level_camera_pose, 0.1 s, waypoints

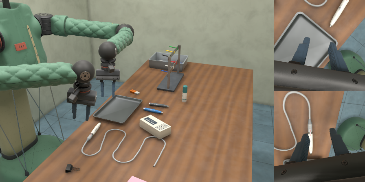R -240 594 950, -15 99 2, -99 -15 2, 43. L -145 590 1140, -3 96 -27, -100 -4 -4, 40. Camera 1530, 0 45 89, 100 1 0
R440649488485599502401485502043 L464647535497596473400496496040

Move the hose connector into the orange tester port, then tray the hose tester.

R444659489484599505405483525040 L455659527491594467403499523040
